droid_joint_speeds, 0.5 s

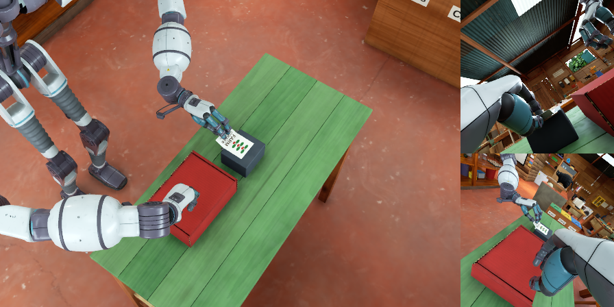R joints 89 36 -70 77 105 -72 -61, 778 -100 173, 0 3 -100, -7 100 3, 25, tips 21 35 154, 29 81 155, 6 81 155. L joints 39 55 -58 116 -56 -55 106, 686 235 92, 82 0 -57, -57 1 -82, 0, tips 22 -51 152, 30 -67 154, 6 -67 154. Torso joints 506. Base. Camera 1234 -491 1565, -28 40 -87, 81 58 0

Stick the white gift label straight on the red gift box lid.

[0.00, 0.00, 0.00, -0.01, 0.00, 0.00, -0.01, 0.79, 0.000, 0.000, 0.000, 0.000, 0.000, 0.000, 0.000, 0.000, 0.000, 0.04, 0.11, 0.02, 0.21, 0.18, -0.07, -0.14, 1.00, 0.000, 0.000, 0.000, 0.000, 0.000, 0.000, 0.000, 0.003, -0.001, 0.002, 0.000, 0.000, 0.000]
